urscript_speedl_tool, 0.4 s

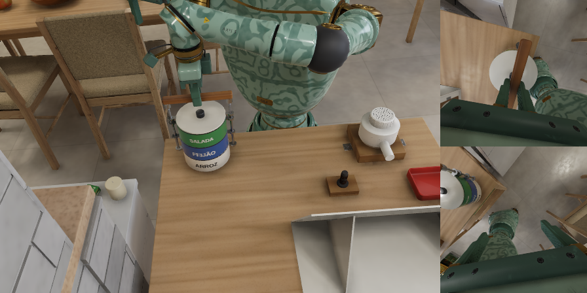R -221 492 932, 0 100 0, -85 0 53, 110. L -112 577 711, 1 100 1, -2 -1 100, 17. Base. Camera 788, -7 73 68, 100 10 0

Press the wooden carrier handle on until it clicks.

speedl(in_tool([0.000, 0.000, 0.000, 0.00, 0.00, 0.00]), a=5) # right
rq_move(0) # right
speedl(in_tool([0.001, 0.000, 0.012, 0.00, 0.00, 0.00]), a=5) # left
rq_move(254) # left
set_base([0.000, 0.000, 0.000])
